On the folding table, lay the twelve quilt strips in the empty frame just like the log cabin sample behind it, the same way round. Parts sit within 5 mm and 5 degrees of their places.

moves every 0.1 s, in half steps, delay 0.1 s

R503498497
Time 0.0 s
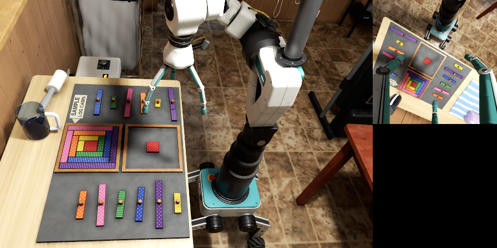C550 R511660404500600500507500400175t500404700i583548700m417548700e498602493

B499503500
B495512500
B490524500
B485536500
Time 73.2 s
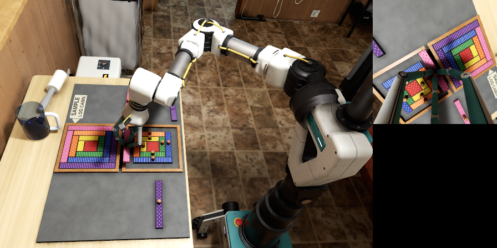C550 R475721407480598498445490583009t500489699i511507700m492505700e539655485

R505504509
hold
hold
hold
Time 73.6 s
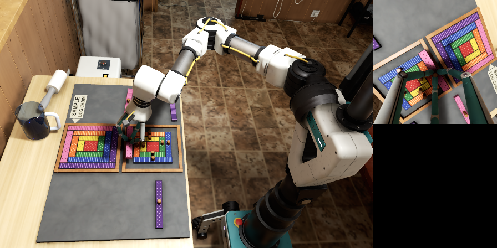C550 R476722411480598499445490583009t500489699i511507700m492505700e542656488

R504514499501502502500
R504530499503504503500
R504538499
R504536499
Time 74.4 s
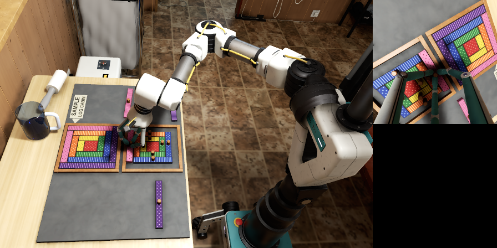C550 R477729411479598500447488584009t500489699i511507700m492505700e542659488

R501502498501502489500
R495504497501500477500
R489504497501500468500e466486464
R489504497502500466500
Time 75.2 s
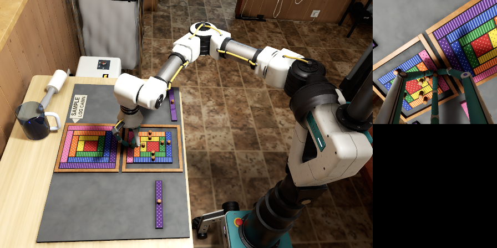C550 R477731411499600502446498584009t500489699i511507700m492505700e536657481

hold
Ri495496498
Rt500503499i496497498m504497498
R502498499t500501500i499499500m501499500
Rt500499500i500501500m499500500
Rt500499500i501501500m499501500
R502494499t500498500i502501500m498501500
R502486499t500498500i503501500m498501500
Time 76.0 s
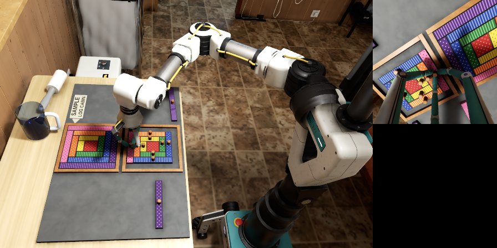C550 R477731411499600502446498584013t500488700i512508700m490506700e536657480

R502474499t500495500i505503500m494504500
R501462504500496500500t500490500i509505500m490506500
R499454517500490500500i506503500
R493456546500476500500
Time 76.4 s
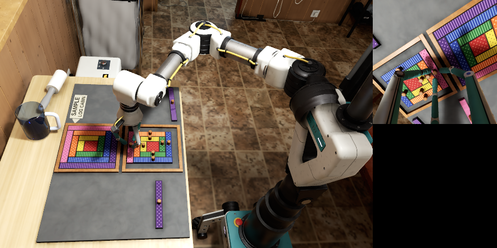C550 R476727412499600502444498583032t500478700i520512700m481511700e536655481

R489464579499458498500
R485476614499442498500
R482486637499430498500e554484559
R479494651499422498500m500500499
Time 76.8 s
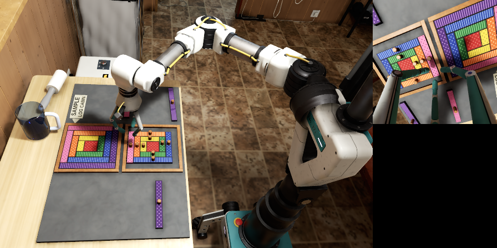C550 R474723424500600501428499569034t500477700i521512700m480512700e540654486

R477496656500418500500
R477498658500418500500
R478498653500420500500
R482500637500428500500
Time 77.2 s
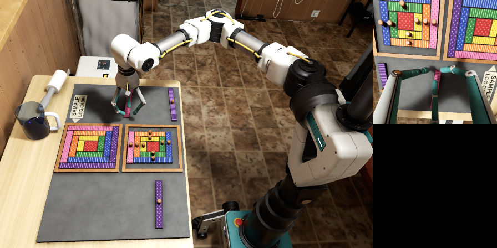C550 R470722451500600500404500527034t500477700i521512700m480512699e551652496

R485504614500440500500
R490508576500458500500
R495512544502474499500e506496505
R500514519e502500501
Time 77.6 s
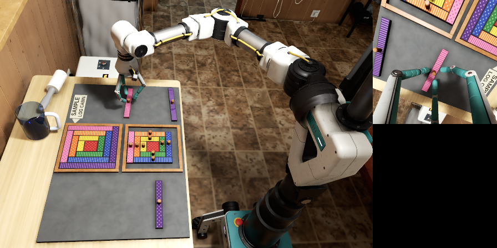C550 R468724466500600499400500502034t500477700i521512700m480512699e554652499

R500512508
hold
R502502499
hold
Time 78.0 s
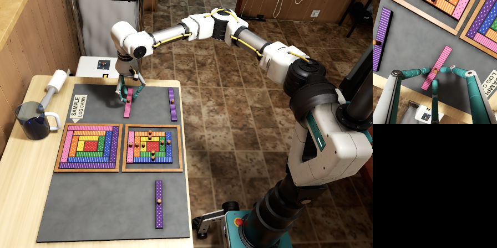C550 R467726468500600500400500498034t500477700i521512700m480512699e554652499

hold
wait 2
R501510496t500506500i495497500m504497500
R501522496
R501528496t500506500i495497500
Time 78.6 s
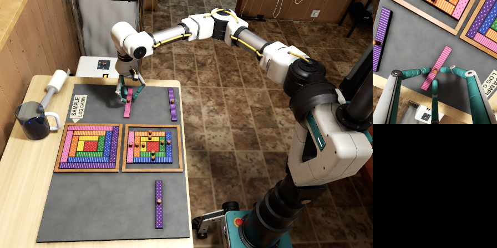C550 R467727467500600500400500498029t500480700i518510700m482511699e554652499

R501524498t500506500i495497500m504498500
R503516497t500506500i495497500m504498500
Rt500506500i495497500m504498500
Rt500506500i495497500m504498500
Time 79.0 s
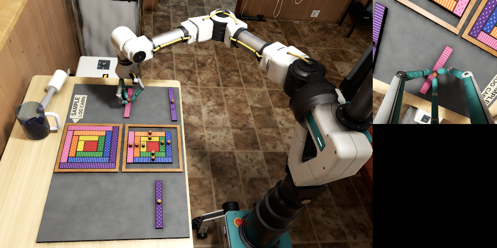C550 R467731467500600500400500498015t500488700i512507700m486508699e554654499

Rt500506500i495497500m504498501
Rt500502499i498499499m501500500
R502494499t500505498i493496497m506496498
R501484498m506496497
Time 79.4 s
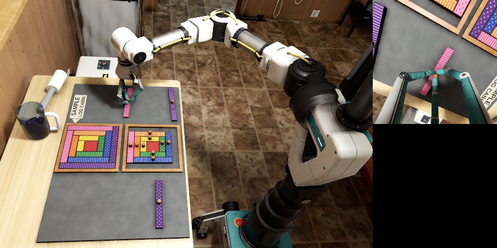C550 R467731467500600500400500498010t500491700i510506700m488507700e554654499

R501470498t500504498i494497497
R505452494501496502500i494497498
R509442489501488502500m505497498
R520444477502470501500
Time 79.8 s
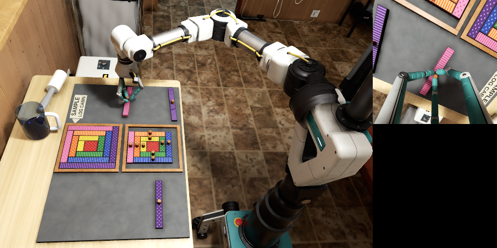C550 R467727467500600500400500497009t500492699i509505700m488507700e554652499

R530456461506452498500
R540472446510432497500e500488500
R547484433511418496500e498492499
R552492425513408496500e498494499
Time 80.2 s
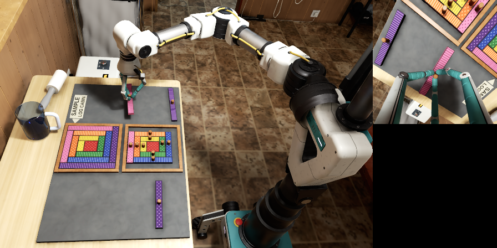C550 R471721462500600503403500477009t500492699i509505700m488507700e555651500

R554496425513404494500e492500494
R554496423512404492500e486500490
R556498424512404490500e486500490
R556498424513404488500t500503500i494498498m506497498e481500485
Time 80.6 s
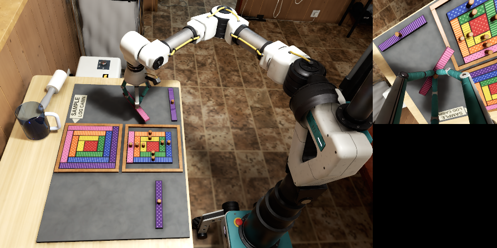C550 R480720450499599510431507428009t500492699i509505700m488507700e553650498

R556498422512404486500e475500480
R554500425512408486500e472500477
R552504430512412486500
R543506443510428486500
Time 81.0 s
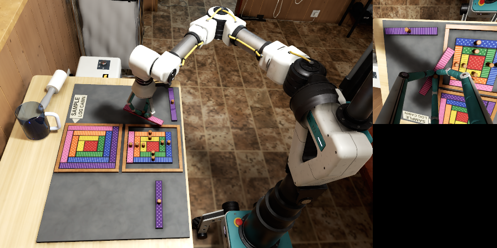C550 R487720440499599516470515406009t500492700i509505700m488507700e550649496

R531508457507446489500
R519508473504468493500
R512506486
R506504494
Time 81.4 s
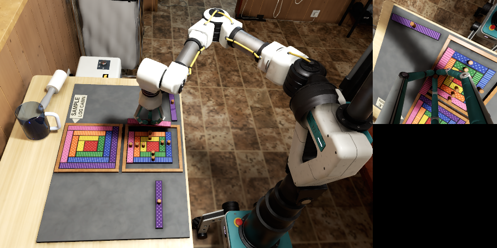C550 R492722433499598520504520402009t500492700i509505700m488507700e547650493

R503500497500498500500
hold
R501498498
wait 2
R502514501500496500500
